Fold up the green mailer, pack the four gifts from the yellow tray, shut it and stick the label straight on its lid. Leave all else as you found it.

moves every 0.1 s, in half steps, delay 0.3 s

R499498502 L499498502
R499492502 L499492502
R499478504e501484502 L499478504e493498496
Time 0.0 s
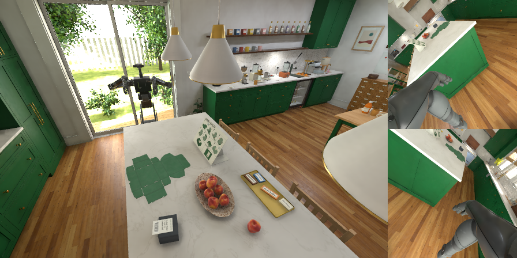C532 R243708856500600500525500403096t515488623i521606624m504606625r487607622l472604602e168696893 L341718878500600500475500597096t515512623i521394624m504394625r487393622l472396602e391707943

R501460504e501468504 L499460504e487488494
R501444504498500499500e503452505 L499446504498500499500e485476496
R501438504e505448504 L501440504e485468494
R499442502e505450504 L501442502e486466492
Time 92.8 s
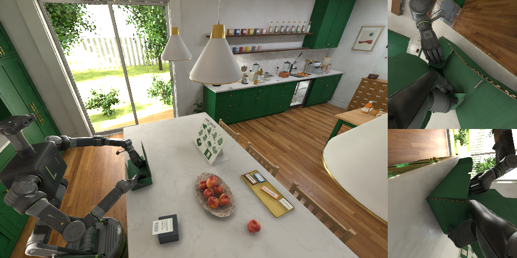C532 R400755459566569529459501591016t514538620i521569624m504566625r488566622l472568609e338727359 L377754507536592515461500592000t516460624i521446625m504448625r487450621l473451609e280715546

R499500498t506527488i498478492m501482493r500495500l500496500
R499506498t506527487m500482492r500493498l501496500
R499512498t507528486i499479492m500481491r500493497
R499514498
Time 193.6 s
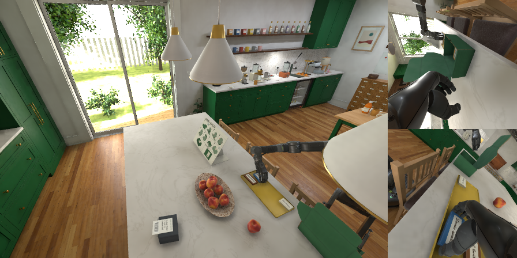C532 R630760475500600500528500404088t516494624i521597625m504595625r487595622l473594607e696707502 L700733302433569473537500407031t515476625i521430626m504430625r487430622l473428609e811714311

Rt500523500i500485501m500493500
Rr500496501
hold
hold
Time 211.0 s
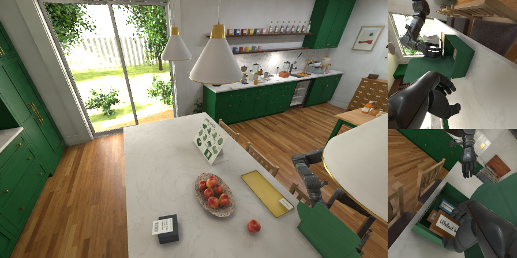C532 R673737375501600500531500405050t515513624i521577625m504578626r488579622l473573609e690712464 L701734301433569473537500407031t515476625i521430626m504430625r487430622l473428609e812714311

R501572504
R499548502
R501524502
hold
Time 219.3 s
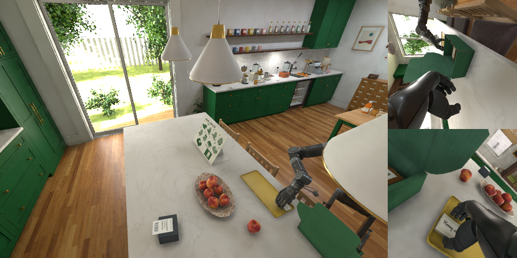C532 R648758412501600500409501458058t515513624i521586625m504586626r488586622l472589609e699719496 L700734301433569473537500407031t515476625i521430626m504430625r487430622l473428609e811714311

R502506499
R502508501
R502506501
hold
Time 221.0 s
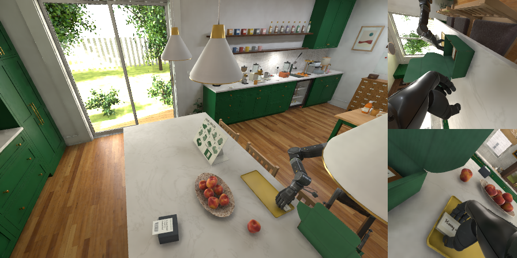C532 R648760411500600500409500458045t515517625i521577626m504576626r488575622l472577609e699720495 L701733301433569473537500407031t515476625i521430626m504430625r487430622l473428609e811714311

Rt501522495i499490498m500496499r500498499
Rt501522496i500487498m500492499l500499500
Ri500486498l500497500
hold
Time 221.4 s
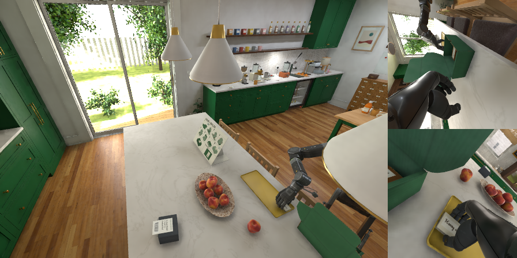C532 R648760411500600500409500458044t516518624i521577625m504576625r487574622l472574609e699720495 L701733302433569473537500407031t515476625i521430626m504430625r487430622l473428609e811714311

Rt500521495m501493498
R504484501
R502456501
R504422499
R507398498500496500500
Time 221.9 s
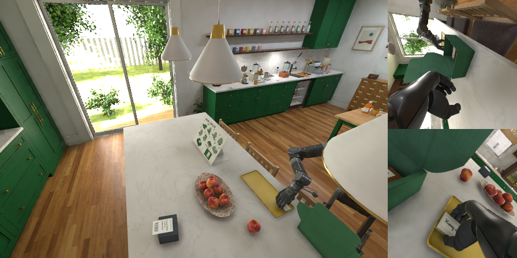C532 R648760411500600500409500458043t516518624i521576626m504575625r487574622l472571609e699720495 L701733301433569473537500407031t515476625i521430626m504430625r487430622l473428609e811714311

R525400501500488500500
R547418503500476500500
R563446497500466500500
R563470484500460500500
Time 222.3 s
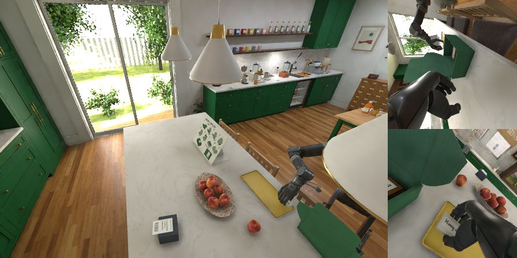C532 R648745411500600500410500457043t515518624i521576626m504575625r487574622l472571609e697716495 L700733302433569473537500407031t515476625i521430626m504430625r487430622l473428609e811714311

R555488468500458500500
R544496454500458500500
R537498442500458500500
R532498438500460500500
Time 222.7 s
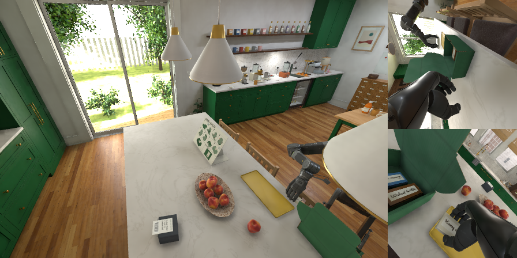C532 R659736410500600500421500438043t515518624i521576626m504575625r487574622l472571609e696712498 L701733302433569473537500407031t515476625i521430626m504430625r487430622l473428609e811714311

R531498434500460500500
R530498431498460499500
R528498429498458499500
R524498428500458500500
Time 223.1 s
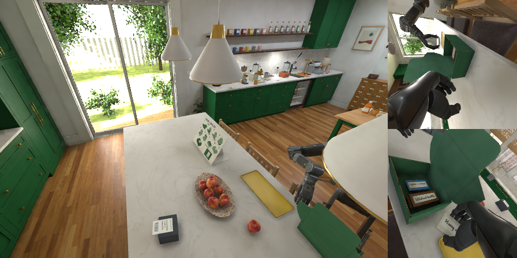C532 R665736399500600500441500419043t515518624i521576626m504575625r487574622l472571609e695713493 L700734301433569473537500407031t515476625i521430626m504430625r487430622l473428609e811714311

R525498426500460500500
R525498426500460500500
R525500426498460499500
R524498428498460499500
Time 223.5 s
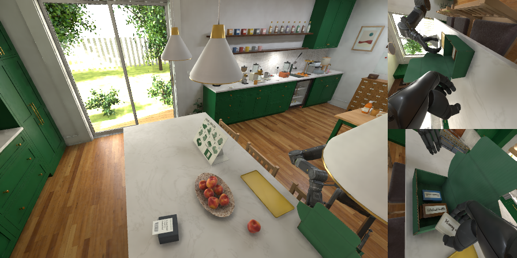C532 R670736385500600500466500406043t515518624i521576626m504575625r487574622l472571609e692715481 L701733301433569473537500407031t515476625i521430626m504430625r487430622l473428609e811714311

R524500428500460500500
R525498426499458502500
R525498426499458502500
R525498426498460499500
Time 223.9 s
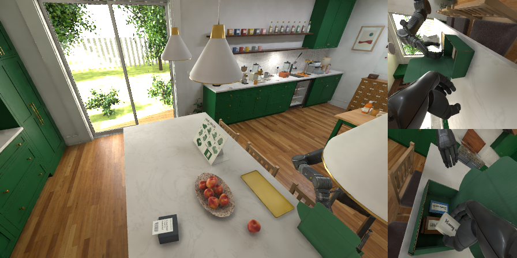C532 R675737370501600500492500400043t515518624i521576626m504575625r487574622l472571609e691715467 L701734301433569473537500407031t515476625i521430626m504430625r487430622l473428609e811714311

R523508434498464499500
R521528441498468499500
R515552461499476502500
R507576481
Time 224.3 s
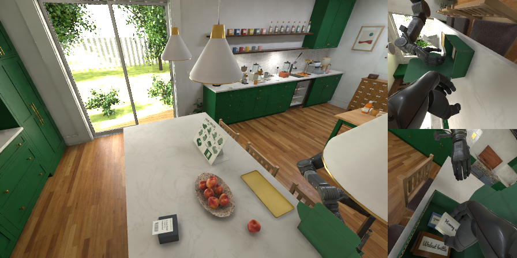C532 R679737356500600500519500402043t515518624i521576626m504575625r487574622l472571609e692713451 L701734301433569473537500407031t515476625i521430626m504430625r487430622l473428609e812714311

R503582497500496500500
R501570502t499522495i500488498
R501546504
hold
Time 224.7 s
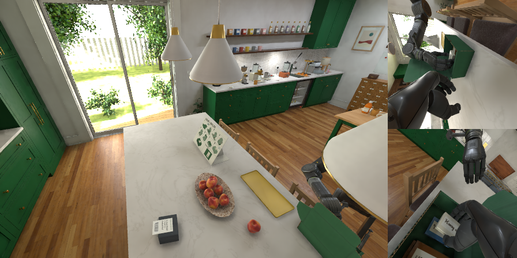C532 R681748349500600501533501405043t515518624i521576626m504575625r487574622l472571609e695714442 L701734301433569473537500407031t515476625i521430626m504430625r487430622l473428609e812714311

R501504502
hold
hold
Rt500511498i500494499m500496499r500499500
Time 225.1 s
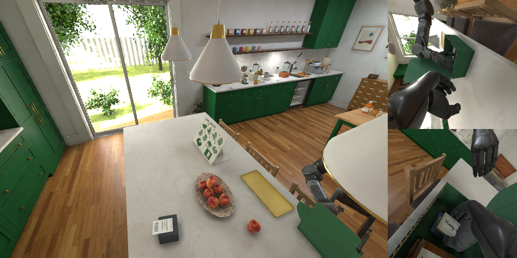C532 R681757349500600500533500406043t515518624i521576626m504575625r487574622l472571609e698718442 L701734301433569473537500407031t515476625i521430626m504430625r487430622l473428609e812714311

Rt501500500i500499500m500499500r500499500
Rt500499500i500501500m500501500r500501500l500501500
Rt500499500i500502500m500502500r500502500l500502500
Rt500499500i500503500m500503500r500503500l500503500
Rt500498500i500503500m500503500r500503500l500504500
Rt500495500i500505500m500505500r500507500l500509500
Rt500496500i500503500l501508500
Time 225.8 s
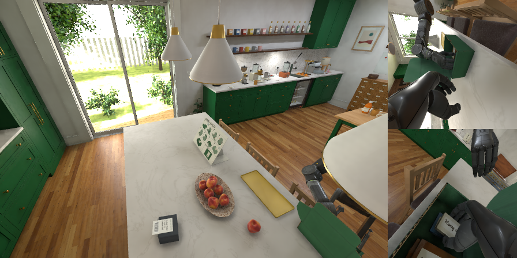C532 R681757349500600500533500405047t515515624i521578626m504577625r487576622l472573609e698718442 L701734301433569473537500407031t515476625i521430626m504430625r487430622l473428609e812714311

Rl500507500
Rl500504500
hold
hold
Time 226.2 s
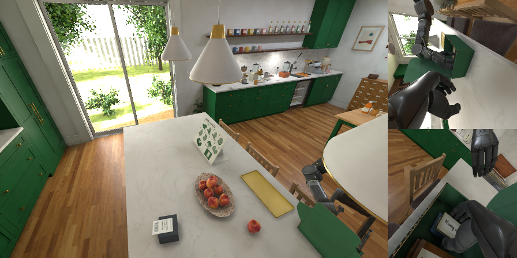C532 R681757349500600500533500405056t515511624i522582626m504582625r487582622l473581610e698718442 L701734301433569473537500407031t515476625i521430626m504430625r487430622l473428609e812714311

R501478502e492486500 L495498511
R502442501 L484500527501502498500
R495414509496500505500t500501500 L476500541501502496500e476494506
R491410525494500513500 L473502546502502494500e471492506
R484432543492500523500 L473500546501502496500
R478458556489500530500 L472502548501502496500
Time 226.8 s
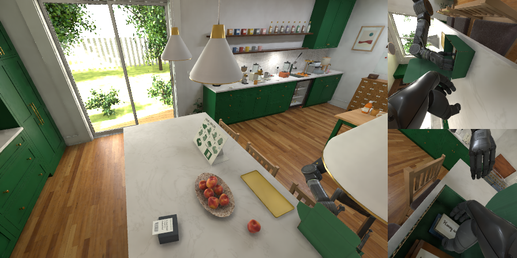C532 R681753349500600500533500405057t515511624i522582626m504582625r487583622l472585610e696716442 L699734303433569474536500407031t515476625i521430626m504430625r487430622l473428609e811714311

R474484563488500534500 L472502548503502497500
R473494565488500536500 L470502548503502497500
R473498565487500538500 L470502548503502497500
R473498565488500536500 L473502546501502496500
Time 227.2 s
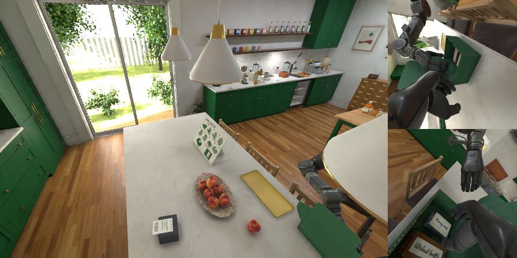C532 R678739355487599495533500405056t515512624i522582626m504582625r487583622l472585610e692713451 L694735312435572475535500406031t515476625i521430626m504430625r487430622l473428609e805713313

R474498563488500536500 L473504544502502494500
R474498563488500536500 L473506544
R475508559488500536500 L477514539501502496500
R477520552489500530500 L483528533
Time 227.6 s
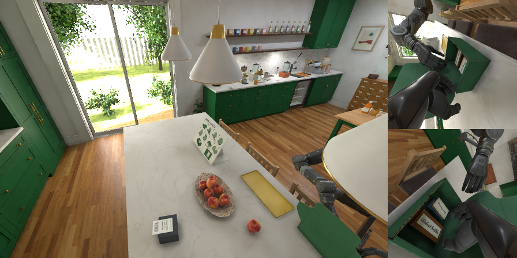C532 R671738367464592487532500405056t515512624i522582626m504582625r487583622l472585610e691715468 L688736320436574477534500406031t515476625i521430626m504430625r487430622l473428609e799714316

R485534537494500523500 L488538521501502498500
R492544521 L495548509
R500552506 L499550502
R502554501499500502500 L502554499
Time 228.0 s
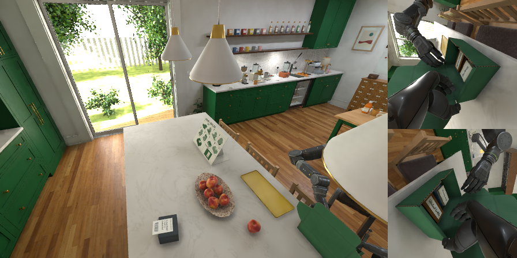C532 R666740378444580480532500405056t515512624i522582626m504582625r487583622l472585610e694717484 L683739328438576479532500405031t515476625i521430626m504430625r487430622l473428609e794714320

R504542499 L502540501
R504522501 L504522501
hold
R502498501
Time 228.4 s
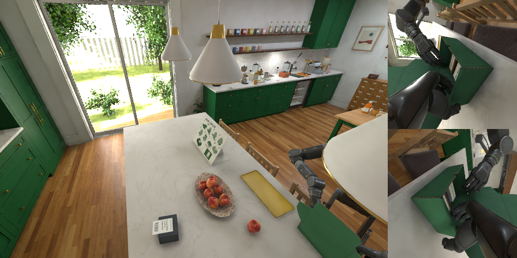C532 R664749381439577479532500405056t515512624i522582626m504582625r487583622l472585610e697720488 L682748329438576479532500405031t515476625i521430626m504430625r487430622l473428609e793718322

R502498501
Rt500503500i499497500m500497500r500497500l500498500 Lt500496500i500505500m500503500r500503500l500503500
Rt500505500i499495500m500495500r500495500l500496500 Lt500494500i500507500m500505500r500505500l500505500
Ri500495500m500495500r500495500 Lt500494500i500507500m500505500r500505500
Rt500504500i500495500m500495500r500495500l500497500 Lt500494500i500507500m500505500r500506500l500505500
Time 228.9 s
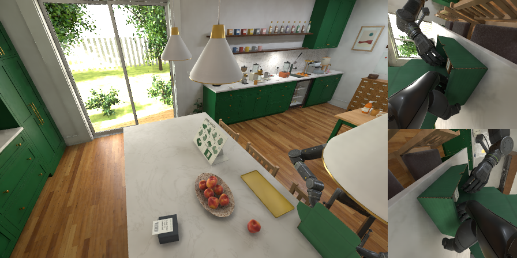C532 R664752381439576479532500405056t515512624i522582626m504582625r487583622l472585610e698721489 L682752330438576479532500405031t515476625i521430626m504430625r487430622l473428609e793719323

Rt500504500i500495500m500495500r500495500l500497500 Lt500495500i500507500m500505500r500506500l500504500
Rt500504500i500494500m500495500r500495500l500496500 Lt500495499i500507499m500505500r500506500l500505500
Rt500504500i500494500m500495500r500495500 Lt500495499i500507499m500505500r500506500l500504500
Rt500504500i500494500m500495500r500494500l500496500 Lt500495500i500507500m500505500r500506500l500504500
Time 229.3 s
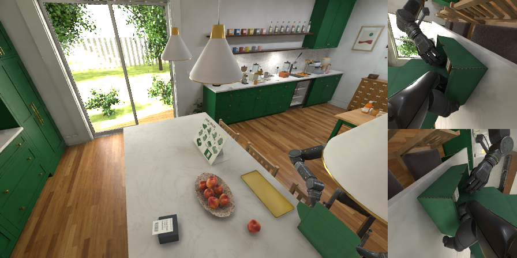C532 R664752381439577479532500405046t515516624i521577626m504577625r487578622l472580610e698721489 L682752329438576479532500405018t515470625i521438626m504436625r487435622l473433609e793719323

Rt500504500i500494500m500495500r500494500l500496500 Lt500501500i500501500m500505500r500506500l500504500
Rt500504500i500494500m500495500r500494500l500496500 Li500501499m500505500r501506500l500504500
Rt500505500i500494500m500495500r500494500l500496500 Lt500500499i500500498m500505500r501501499l500505500
Rt500505500i500494500m500495500r500494500l500495500 Lt500496499i500503499m500500499r500502499l500506500
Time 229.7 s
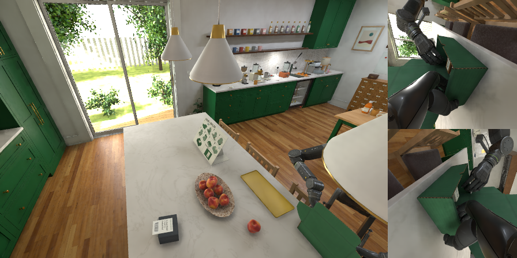C532 R664752381439577479532500405036t515520624i521570626m504571625r487572622l472577610e698721489 L682752329438576479532500405009t515466624i521444626m504441625r487442622l473438609e793719323

Rt500505500i500494500m500495500r500494500l500495500 Lt501487497i500510497m500501499l500508500
Rt500505500i500494500m500495500r500494500l500495500 Lt502480494i499515496m500503498
Rt500505500i500494500m500495500r500494500l500494500 Lt502476491i499517493m500505497r501503499
Rt500505500i500498500m500495500r500494500l500494500 Lr501504499
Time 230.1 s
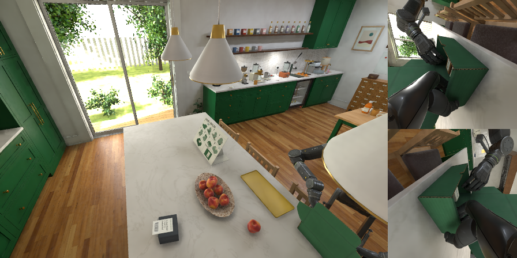C532 R664752381439577479532500405022t515526625i521562626m504564625r487563622l472571610e698721489 L682752330438576479532500405007t515468625i521446626m504446626r488446622l472445609e793719323

Rt500505500i500499499m500495500r500499499l501494500 Lm501505497
Rt500505500m500494500l501494500 Li493516493m501504498
Rt500505499m500500499l500494500 Lm501504499
Ri500497499m500498499r500499500l500492500
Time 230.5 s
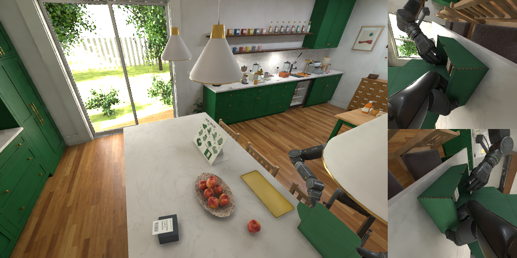C532 R664752381439577479533500405011t515532625i521557626m504558626r487557622l472564610e698721489 L682751330438576479532500405004t517466625i526448626m504446624r487447622l472451609e793719323

Rt501511496i500493498m500495497 Lr501505498
Rt502518493i499489496m500492497r501497499
Rt502520492i499488495m501491496r501496499
hold
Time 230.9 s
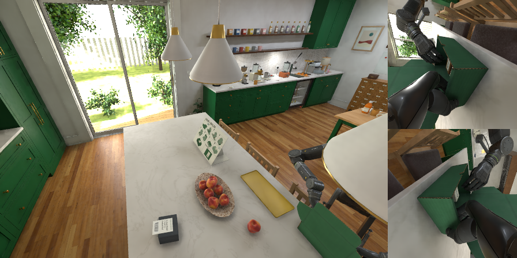C532 R664752381439576479533500405007t515535625i521558625m504558626r487558622l472556610e698721489 L682752330438576479532500405004t515466624i520447626m505446625r487446622l472451609e793719323

Rr500497499
Ri499489496r500496499
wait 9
Ri500489496r501495498
hold
Lt504477492i500517494
hold
hold
hold
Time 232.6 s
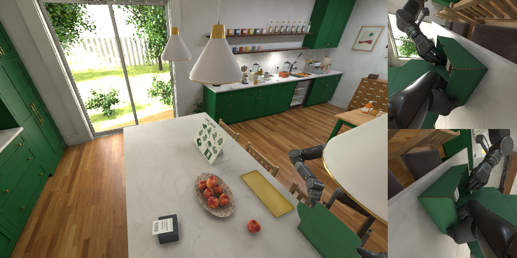C532 R664752381439576479533500406005t516537624i521556625m505556626r488556622l473552610e698721489 L682752330438576479532500405004t515466624i519447626m505446625r487446622l472451609e793719323

R502492501 L502492499
R502486501 L502486499
R502478501 L502476499
R504470499500500500500 L507470498
R508462492500496500500 L518464495502494501500
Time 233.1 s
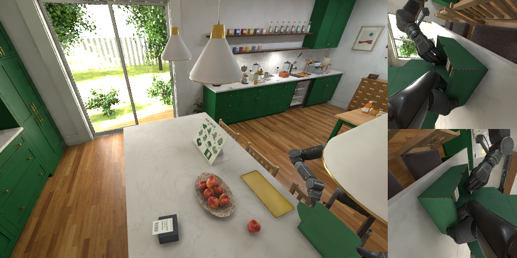C532 R664752381439577479533500406005t516537624i521556625m505556626r488556622l473552610e698721489 L682751330438576479532500405004t514466625i517447626m505446625r487447622l472451609e793719323

R515458483500492500500 L532462488502490501500e532490474
R520458474500486500500 L546462484500486500500
R525462470500484500500 L553464480500484500500
R526466466500482500500m500493497 L560468479502480501500i503517493m500504498
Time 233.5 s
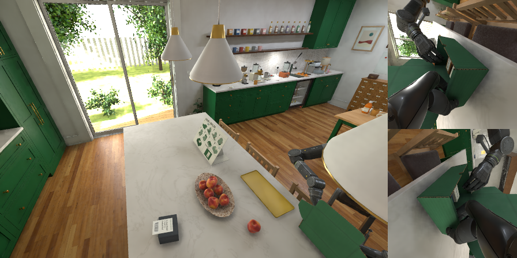C532 R665747380440577478534500406005t516537624i521556625m505556626r488556622l473552610e696719488 L683746329439576478534500406004t514466625i517447626m505446625r487447622l472451609e794718322

R529470464498482499500 L562470478502478501500
R529472462498480499500 L566472479502478501500
R529474462500480500500 L566476481500480500500
R527478464500480500500 L561480482500480500500
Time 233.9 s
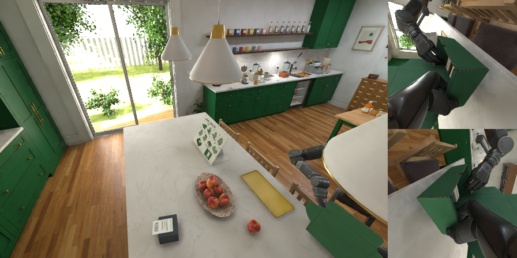C532 R669740374442577472545500410005t516537624i521556625m505556626r488556622l473552610e694717484 L693740325441576472544500410004t514466625i517447626m505446625r487447622l472451609e803717316

R526482466500482500500 L555484482500482500500
R523486471500486500500 L548488484502484499500
R519490476500488500500 L541490489501486498500
R510494486 L527494493500490500500
